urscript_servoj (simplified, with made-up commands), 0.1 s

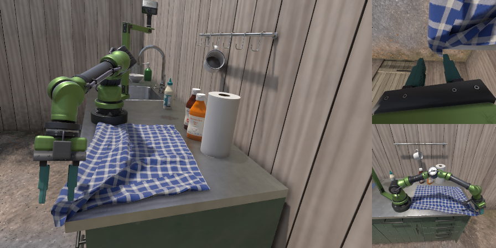R joints 47 68 -53 55 43 62 -63, 241 -621 60, 15 -39 -91, 76 64 -15, 40. Camera 561 -962 385, -17 93 -32, 97 22 11
servoj([0.8244, 1.1897, -0.9230, 0.9536, 0.7570, 1.0841, -1.0911])
rq_move(146)

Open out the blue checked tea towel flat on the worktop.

servoj([0.7768, 1.0968, -0.9584, 1.0610, 0.7252, 1.1375, -1.1408])
